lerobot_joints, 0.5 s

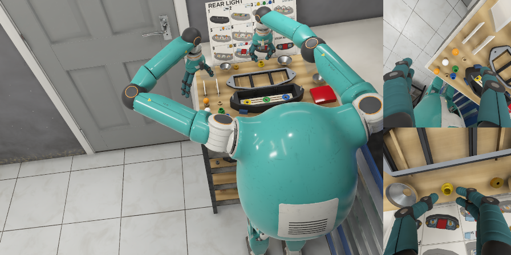R joints 109 10 -95 22 112 -85 -51, 620 -4 948, 0 0 -100, 11 99 0, 34, tips 0 -26 145, 12 25 146, -12 25 147. L joints 81 85 -47 117 -75 103 4, 391 299 1060, -2 0 -100, 64 -77 -1, 126, tips 0 76 146, 12 -74 147, -12 -74 147. Torso joints 468. Base. Camera -637 251 2099, 61 7 -79, -5 -99 -12
{"right_j1.pos": 108.8, "right_j2.pos": 10.4, "right_j3.pos": -94.8, "right_j4.pos": 22.0, "right_j5.pos": 112.2, "right_j6.pos": -85.1, "right_j7.pos": -51.4, "right_grip.pos": 27, "right_thumb_x.pos": 0.0, "right_thumb_y.pos": -25.8, "right_thumb_z.pos": 145.1, "right_index_x.pos": 11.5, "right_index_y.pos": 24.8, "right_index_z.pos": 146.4, "right_middle_x.pos": -11.5, "right_middle_y.pos": 24.8, "right_middle_z.pos": 146.7, "left_j1.pos": 81.0, "left_j2.pos": 84.6, "left_j3.pos": -46.5, "left_j4.pos": 116.5, "left_j5.pos": -74.7, "left_j6.pos": 102.6, "left_j7.pos": 3.9, "left_grip.pos": 100, "left_thumb_x.pos": 0.0, "left_thumb_y.pos": 75.5, "left_thumb_z.pos": 145.8, "left_index_x.pos": 11.5, "left_index_y.pos": -74.4, "left_index_z.pos": 146.8, "left_middle_x.pos": -11.5, "left_middle_y.pos": -74.3, "left_middle_z.pos": 147.1, "t1.pos": 467.6, "forward.pos": 0.0, "left.pos": 0.0, "turn_left.pos": 0.0}

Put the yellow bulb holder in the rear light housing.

{"right_j1.pos": 106.0, "right_j2.pos": 6.4, "right_j3.pos": -92.8, "right_j4.pos": 14.9, "right_j5.pos": 109.4, "right_j6.pos": -85.3, "right_j7.pos": -54.7, "right_grip.pos": 26, "right_thumb_x.pos": 0.0, "right_thumb_y.pos": -25.9, "right_thumb_z.pos": 145.1, "right_index_x.pos": 11.5, "right_index_y.pos": 24.9, "right_index_z.pos": 146.4, "right_middle_x.pos": -11.5, "right_middle_y.pos": 24.9, "right_middle_z.pos": 146.6, "left_j1.pos": 80.9, "left_j2.pos": 84.6, "left_j3.pos": -46.6, "left_j4.pos": 116.5, "left_j5.pos": -74.7, "left_j6.pos": 102.6, "left_j7.pos": 3.9, "left_grip.pos": 100, "left_thumb_x.pos": 0.0, "left_thumb_y.pos": 75.4, "left_thumb_z.pos": 145.8, "left_index_x.pos": 11.5, "left_index_y.pos": -73.9, "left_index_z.pos": 146.9, "left_middle_x.pos": -11.5, "left_middle_y.pos": -74.2, "left_middle_z.pos": 147.2, "t1.pos": 468.0, "forward.pos": 0.0, "left.pos": 0.0, "turn_left.pos": 0.0}
